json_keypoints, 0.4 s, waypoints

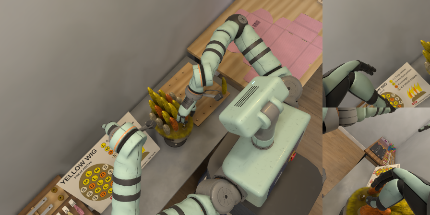R 328 51 372, -6 -2 -100, 20 98 -3, 23, tips 13 22 104, 20 57 105, 5 59 105. L 419 277 540, 0 0 -100, -100 0 0, 81, tips 13 10 103, 18 -89 104, 3 -90 105. Base. Camera 93 340 1302, 34 -26 -91, -78 -61 -12
{"right": {"points": [335.0, 53.4, 491.3, 323.8, 30.0, 372.2, 332.5, 71.9, 370.8], "thumb": [13.2, 22.3, 103.7], "index": [19.7, 56.9, 105.0], "middle": [5.1, 58.5, 105.3]}, "left": {"points": [418.8, 276.9, 659.8, 368.4, 276.5, 539.8, 469.0, 276.6, 539.7], "thumb": [12.7, 10.3, 103.3], "index": [17.8, -89.0, 104.3], "middle": [3.4, -89.5, 105.2]}, "base": [0.0, 0.0, 0.000]}

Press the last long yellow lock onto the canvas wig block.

{"right": {"points": [349.2, -94.1, 463.4, 337.4, -117.6, 343.9, 350.5, -71.7, 343.2], "thumb": [13.2, 19.6, 104.2], "index": [19.7, 59.4, 105.0], "middle": [5.2, 59.0, 104.9]}, "left": {"points": [419.7, 274.9, 659.8, 369.2, 274.7, 539.9, 469.8, 274.8, 539.8]}}
